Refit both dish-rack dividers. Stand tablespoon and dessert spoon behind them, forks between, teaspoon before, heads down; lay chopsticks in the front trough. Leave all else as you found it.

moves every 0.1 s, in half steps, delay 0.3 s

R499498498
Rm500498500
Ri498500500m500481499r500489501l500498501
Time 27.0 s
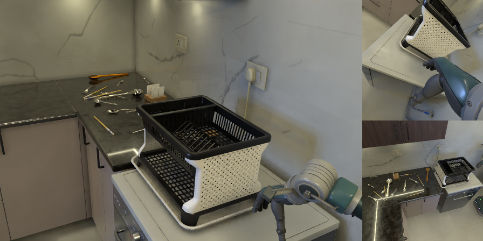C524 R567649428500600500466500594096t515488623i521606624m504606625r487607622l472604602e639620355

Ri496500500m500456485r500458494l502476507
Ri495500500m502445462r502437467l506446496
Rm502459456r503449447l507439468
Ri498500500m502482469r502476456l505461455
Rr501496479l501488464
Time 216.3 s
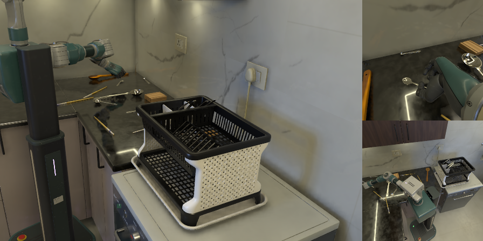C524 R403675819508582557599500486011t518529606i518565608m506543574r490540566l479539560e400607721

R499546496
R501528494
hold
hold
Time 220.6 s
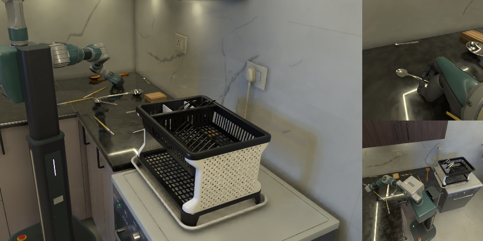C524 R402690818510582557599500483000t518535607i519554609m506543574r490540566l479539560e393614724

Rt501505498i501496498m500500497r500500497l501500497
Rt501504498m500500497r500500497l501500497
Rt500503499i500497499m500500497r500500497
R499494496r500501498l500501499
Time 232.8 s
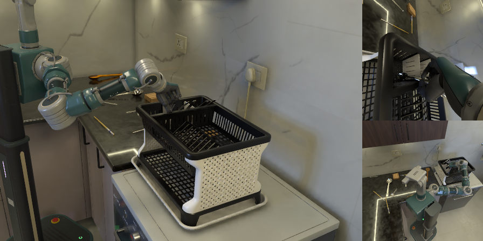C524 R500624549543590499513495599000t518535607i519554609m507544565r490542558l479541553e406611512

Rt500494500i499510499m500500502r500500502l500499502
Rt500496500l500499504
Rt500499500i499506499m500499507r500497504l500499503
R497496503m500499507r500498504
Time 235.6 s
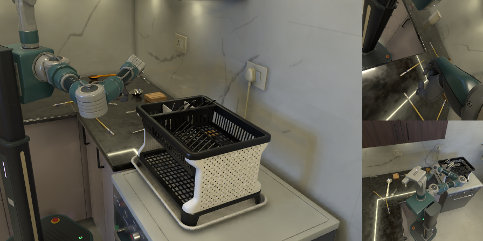C524 R438645618507598519410498544009t518530607i518564608m507543574r490540566l479539560e434605526

R453580554490442500500e580498633
R454580552489440495500
R456580553489440493500
R457578549491442496500
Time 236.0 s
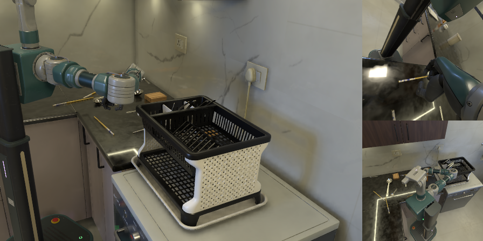C524 R428662631499599511400499501009t518530607i518564608m507543574r490540566l479539560e454603549

R464564538493452496500
R472548528495464495500
R484526515499480498500
hold
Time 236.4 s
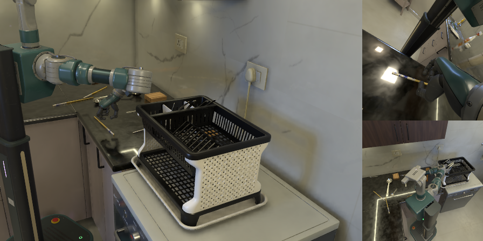C524 R418680642498600502409499458009t518530607i518564608m507543574r490540566l479539560e465606583

hold
hold
R496498501
hold
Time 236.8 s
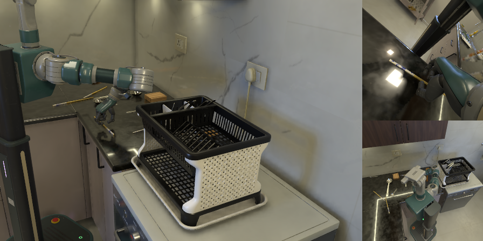C524 R415687645500600500418500443009t518530607i518564608m507543574r490540566l479539560e466609595

hold
hold
hold
hold
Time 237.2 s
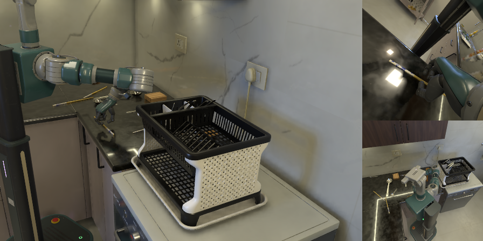C524 R415686645500600500418500443009t518530607i518564608m507543574r490540566l479539560e466609595

R499500498
R497500495e500492498
hold
hold
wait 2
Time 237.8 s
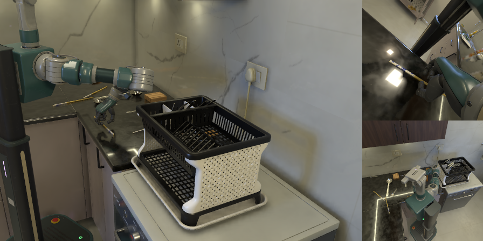C524 R415686645500600500418500443009t518530607i518564608m507543574r490540566l479539560e466609595

R495502503
R493506504
R493508504500498498500
R493508502
R494508500
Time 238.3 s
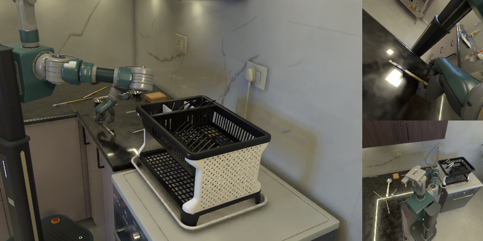C524 R414687645500600500418500443009t518530607i518564608m507543574r490540566l479539560e466609596

R496510501
R498510501
R498510500
R496510499
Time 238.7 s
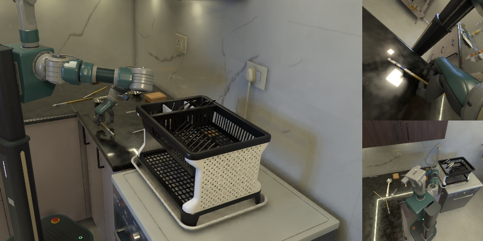C524 R414689646501600500418500442009t518530607i518564608m507543574r490540566l479539560e465609597

R496510499
R498510500
R498512500
R498498500
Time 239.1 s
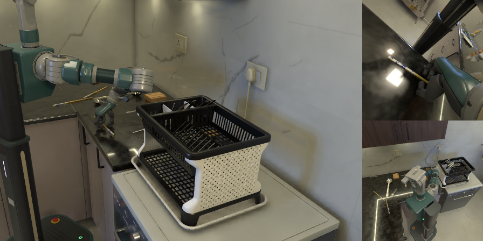C524 R414691646500600500418500442009t518530607i518564608m507543574r490540566l479539560e465611598

hold
hold
hold
hold
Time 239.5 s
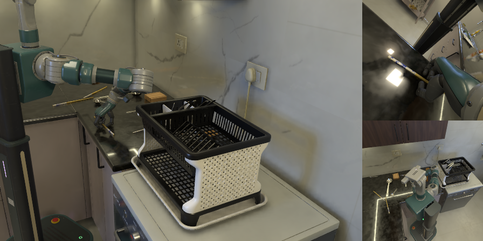C524 R414691646500600500418500442009t518530606i518564607m507543574r490540566l479539560e465611598

Ri500499501
Rt500505500i501495501
R498498500500502500500
Ri501495500
Ri500494500
Rt500501500i500494500
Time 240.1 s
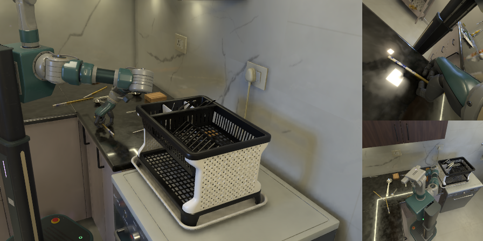C524 R413691646500600500418500442005t518532607i518562608m507543574r490540566l479539560e465611598

Rt500501500i501495500
R498502500t500502500
R498502500t500500499i500498499r500500499
Rt500503497i500496497m500500497r500500497l500500498
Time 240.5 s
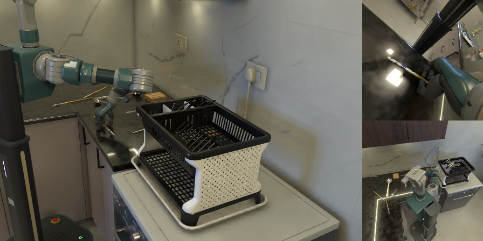C524 R414691646500600500418500443000t518535607i519555609m507543574r490540566l479539560e465611598

Rl501500497
Rt501505498i501495498m500500497r500500497
Rm500500497r500500497l501501497
Rm500500497r500500497
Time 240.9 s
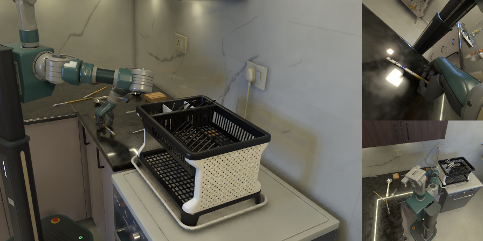C524 R414691646500600500418500443000t518535606i519554608m507543573r490540564l479539559e465611598

Rm500500497r500500497l500500498
R498494500m500500497r500500497l500500498
R498480500
R498458500m500500497r500501497l500501498
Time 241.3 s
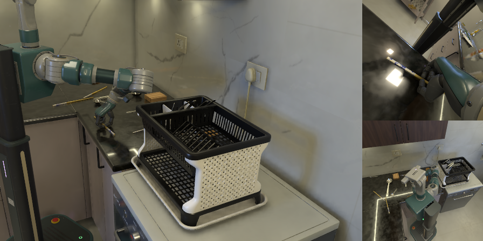C524 R414691646500600500418500443000t518535606i519554608m507543569r490540561l479540555e465611598

R499432498500502500500
R508416483500512500500
R525412459500528500500m500501498r499501499l500501499e497460404
R541414436500542498500e486462367
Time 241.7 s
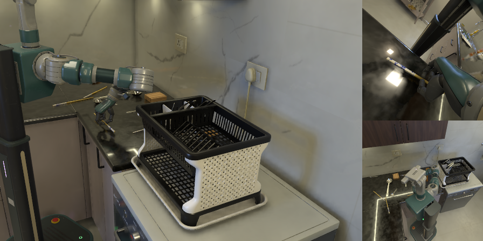C524 R414685646500600500418500443000t518535606i519554608m507543566r490541558l479540553e466609596

R549418426500550498500
R552420422500554498500m500501499r500501499l500501499
R552420422499554498500
R552422422499554498500
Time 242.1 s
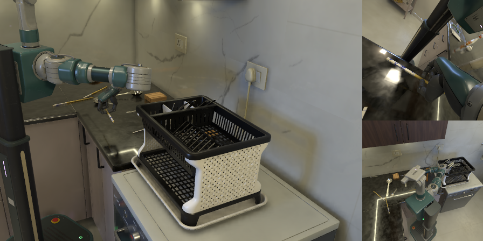C524 R421667636501600501407501464000t518535606i519554608m507544563r490542557l478541552e465602577

R554422423498554500500
R554420423498554500500
R554420423497554497500
R554422423497554497500e436528443
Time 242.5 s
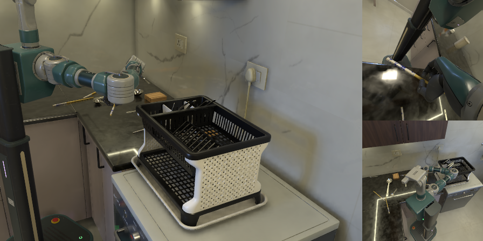C524 R433649619503600501400503504000t518535606i519554608m507545563r490542556l478542551e452601545

R555420421499554498500e443528455
R556420423499554498500e458522469
R556422423496554499500e467500475
R556420423496554499500e467468475
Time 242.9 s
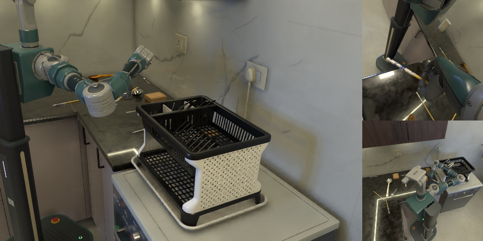C524 R445632602503600499410504543000t518535606i519554608m507545563r490542556l478542551e437606528

R556418423496554499500
R556420423497556497500
R558422424497556497500
R561432422496556499500
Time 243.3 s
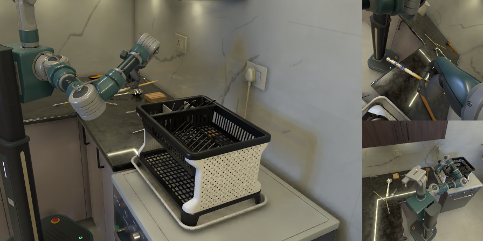C524 R458615585503600497434505575000t518535606i519554608m507545563r490542556l478542551e428606521

R563448421496558499500e434376473
R566466417496560499500e411352470
R574470403493570496500
R579478396493574496500
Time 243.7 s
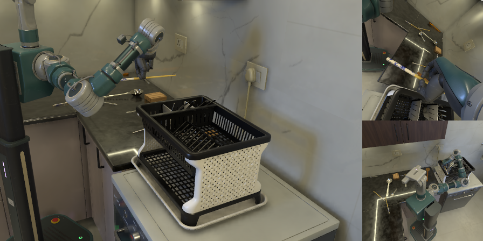C524 R470600568501600495469506595000t518535606i519554608m507545563r490542556l478542551e426603520

R573500405497568497500
R573516413496564499500
R571524415496562499500
R567532414496562501500
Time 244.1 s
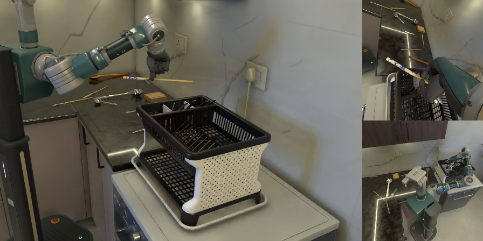C524 R484596549498600492516508598000t518535606i519554608m507545563r490542556l478542551e414582516

R567536414496562501500
R566550417496560501500
R562570423498556500500
R549586436498546500500
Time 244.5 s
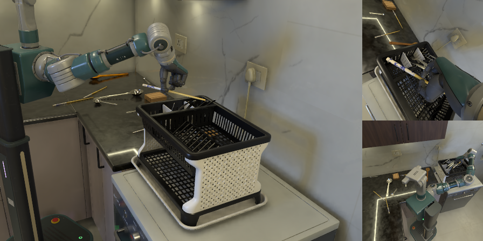C524 R499601530493599492558510581000t518535606i519554608m507545563r490542556l478542551e414581517

R532592454496532501500
R515590475496518501500
R502582490498508500500
R495572497
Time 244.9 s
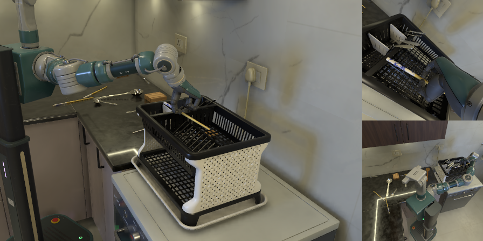C524 R510616514490599495584512554000t518535606i519554608m507545563r490542556l478542551e418584518

R492564498
R492554500
R493540502
R495526503t501502499i501497498
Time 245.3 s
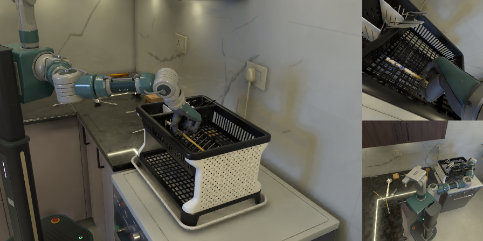C524 R511633511489599494587512549000t518535606i519554608m507545563r490542556l478542551e416591516

Rt500501500i500499500
R497498503t500499500i500501500
Rt500498500i500502500e507492504
R500496502t500497500i500503500
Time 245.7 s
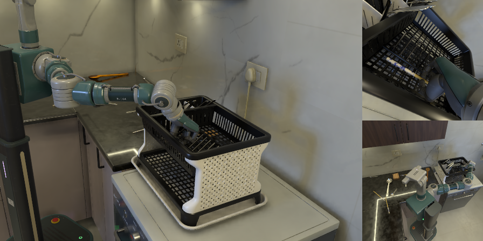C524 R510641510489599494586512549000t518535606i519554608m507545563r490542556l478542551e414594514

Rt500497500i499506500m500499505r500498503l500500502
R499498504t500499500m500499506r500498506l501498505
Rt500501500m499500506r500499505l500498503
Rm499500506r500500503l501498505
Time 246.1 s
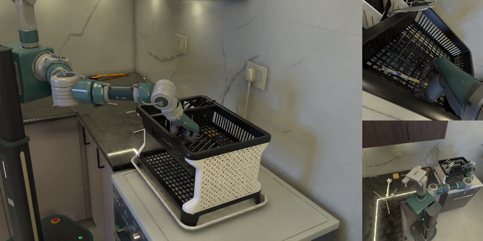C524 R510640510489599494586512549003t518533606i519556608m507545563r490542556l478542551e414593514

Rm500500505r500500502l500500503
Ri500500499m500500502r500500502
R499498506m500500502r500500502l500500502
Rr500500502
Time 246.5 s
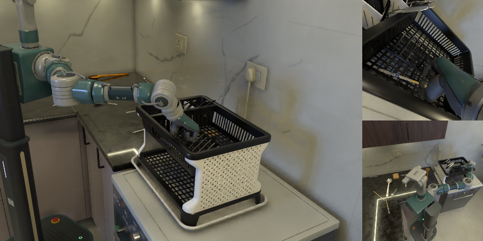C524 R510640510489599494586512549004t518533606i518560608m506544571r490541562l478539556e414593514

Rr500500502
Rm500500501r500500502
Rl501500501
R499498504
R502478507
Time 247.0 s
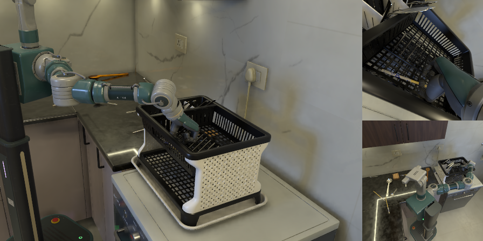C524 R509640510489599494586512549004t518534606i518560608m506544574r490540565l478540559e414593514

R504456507
R508442510
R508436510t500497500i500503500
R511430515500498500500i499503500
R513426522500494500500
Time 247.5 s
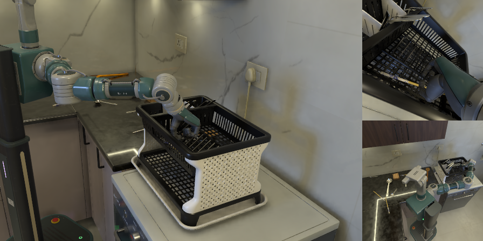C524 R510634511489599494586512549004t518534606i518560608m506544574r490540566l479539560e415591515

R518422542500482498500t500498500
R523420564500468498500i500501500
R525436589500454498500
R527458606501444496500
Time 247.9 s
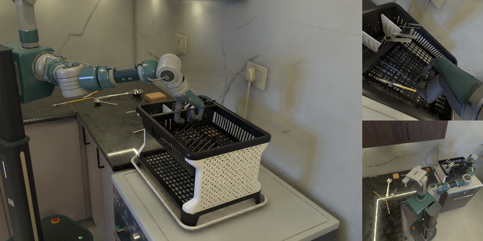C524 R513619514490599494585512552008t518531606i518563608m506544574r490540566l479539560e420586518

R525478615503438497500
R520492616502438499500e564506557
R512500610504444499500
R505500602504450499500
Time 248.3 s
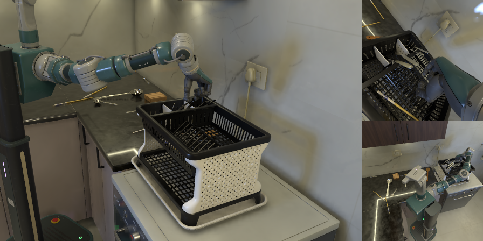C524 R519607533495600492561509578010t518530606i518564608m506544574r490540566l479539560e432583526

R501500595504454499500
R494502591502458499500
R490502590502460499500
R482502597504458499500e519478532
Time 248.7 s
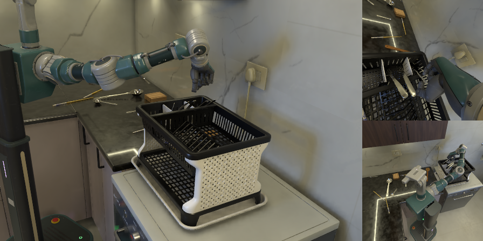C524 R522606556498600493525507597010t518530606i518564608m506544574r490540566l479539560e443584537

R475508609504454499500e517476531
R467520615504454499500e516486527
R461536614504458501500
R455546606504462501500
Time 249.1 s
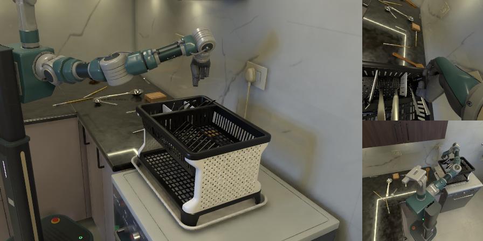C524 R521607576500600495494505600010t518530606i518564608m506544574r490540566l479539560e449583544

R448550600504466501500
R442558593504470501500
R443572581504476501500
R448586567504482501500
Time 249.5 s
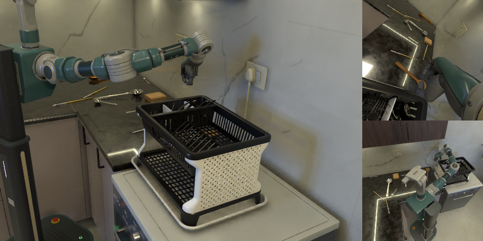C524 R513615600501600497463503593010t518530606i518564608m506544574r490540566l479539560e451582549

R450596560502486500500
R449600555502488500500
R447600555502488500500
R446600552502490500500
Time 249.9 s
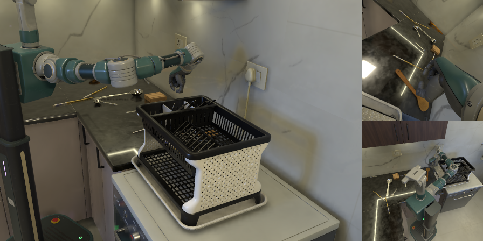C524 R502632616500600499448501585010t518530606i518564608m506544574r490540566l479539560e453587549

R446598552502492499500
R442598550502492499500
R440598549500494500500
R438596549500496500500
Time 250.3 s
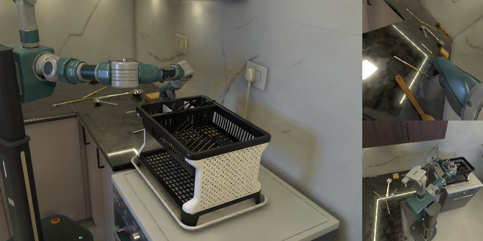C524 R491654628500600499441501581010t518530606i518564608m506544574r490540566l479539560e455590551

R437594546502496499500
R443582539502496499500
R455562530
R472538520
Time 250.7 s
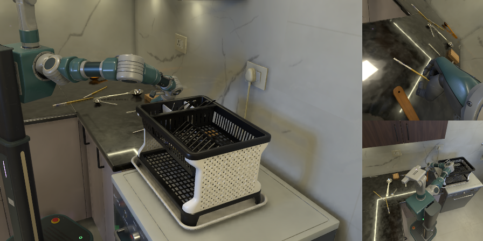C524 R479674638500600499437501578010t518530606i518564608m506544574r490540566l479539560e459587560

R486516507
hold
hold
hold
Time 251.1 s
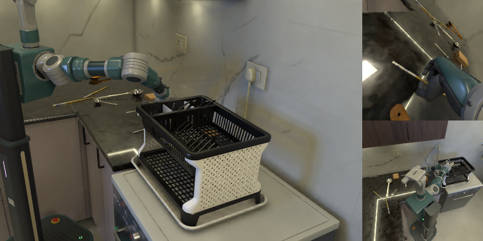C524 R471686644500600499436500577010t518530606i518564608m506544574r490540566l479539560e462589569

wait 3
R497498497
hold
R497498497
hold
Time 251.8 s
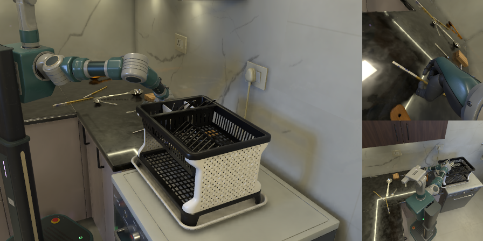C524 R471686644500600500436500577010t518530606i518564608m506544574r490540566l479539560e462589569

hold
R496498499
R494500499
R490504498500498500500e501498504
R489506495
R490506498
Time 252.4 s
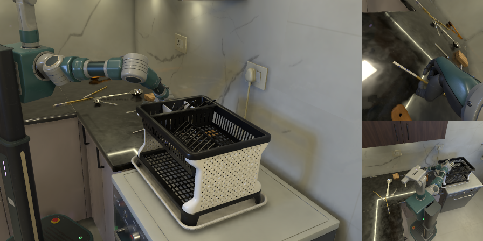C524 R471686644500600500436500577010t518530606i518564608m506544574r490540566l479539560e462589568

R490504498
R490506498
R493506496
R494508499
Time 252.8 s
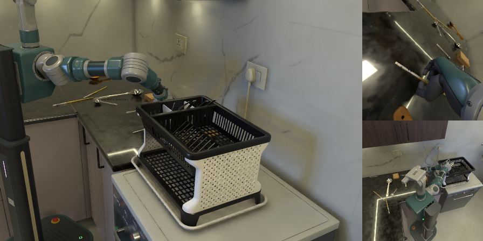C524 R469688643500600500435500576010t518530606i518564608m506544574r490540566l479539560e462589569

R496508499
R496508499
R496510499
R498510500
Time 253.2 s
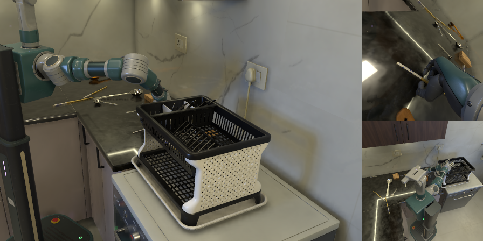C524 R468690643500600500435500576010t518530606i518564608m506544574r490540566l479539560e462589569

R498508500
R496498499
hold
R498498500
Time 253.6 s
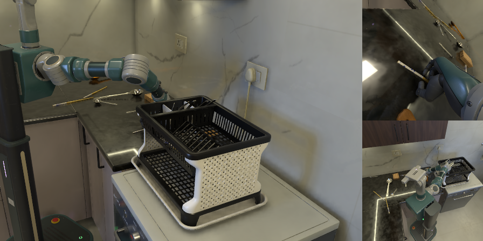C524 R468692643500600500435500576009t518530606i518564607m506544574r490540566l479539560e462590570

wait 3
Rt500502501i500498501
R498496500t499505500i500495500
R498498500500502500500t500505500
Ri501495500
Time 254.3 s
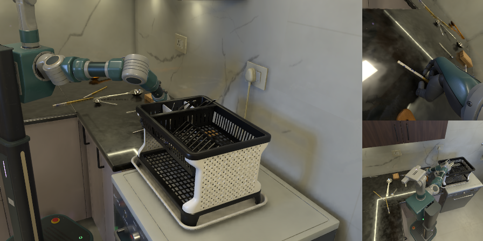C524 R468692643500600500435500576010t518530606i518564607m506544574r490540566l479539560e462590570

R496500499i500495500
Rt500501500i501495500
Rt500502500i501495500
Rt500503500i501495500
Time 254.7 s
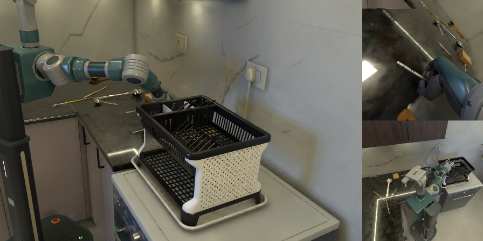C524 R469692643500600500436500577002t518535606i518559608m506544574r490540566l479539560e462590570

Rt500499499i500499499
Rt500501498i500498498m500500498r500500499l500500498
Rt500503497i500497497m500500497r500500497
Rm500500497l501500497
